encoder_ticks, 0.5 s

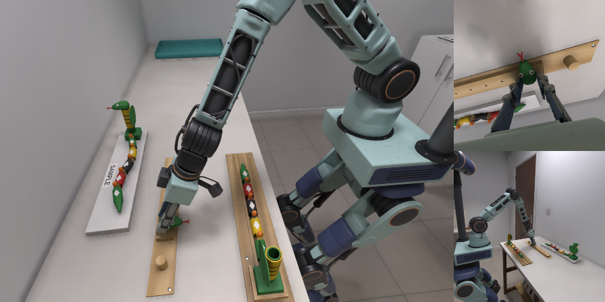R joints -6 45 15 104 -69 18 79, 611 153 46, 42 0 -91, 0 100 0, 36. Torso joints 348. Base. Camera 478 553 589, -7 -77 -63, -100 10 -1
1975,2558,2220,3237,1268,2252,2947,36,348,0,0,2048

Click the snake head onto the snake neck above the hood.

1997,2538,2248,3240,1299,2274,2908,35,348,0,0,2048
